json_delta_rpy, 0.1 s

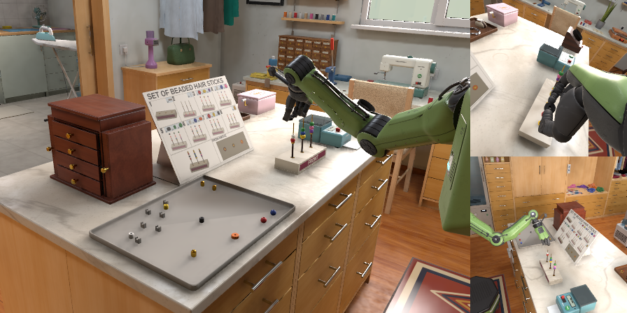R 530 -586 176, 25 -6 -97, -22 -97 0, 5, tips 18 32 106, 18 60 108, 7 43 67, -10 41 60. Base. Camera 243 710 551, 32 -88 -36, -93 -36 4

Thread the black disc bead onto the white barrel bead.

{"arm": {"grip": 0.03}, "base": {"forward": 0.0, "left": 0.0, "turn_left": -0.7}}
